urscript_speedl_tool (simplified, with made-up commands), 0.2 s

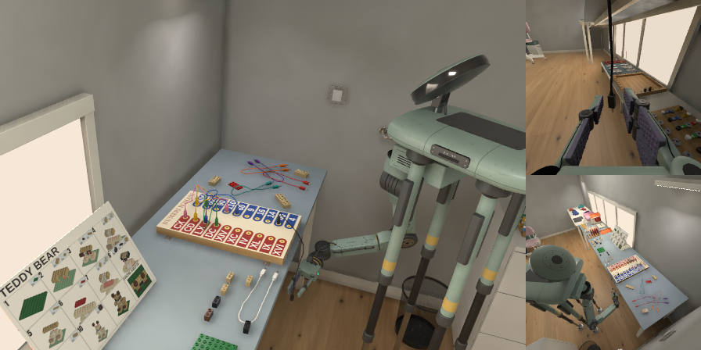R 228 1244 1348, -53 26 -81, -83 0 55, 32. Base. Camera 1749, 3 47 88, 100 -7 0

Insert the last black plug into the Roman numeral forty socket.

speedl(in_tool([0.010, -0.005, 0.029, -0.01, -0.04, -0.01]), a=5)
rq_move(199)
set_base([0.000, 0.000, 0.00])
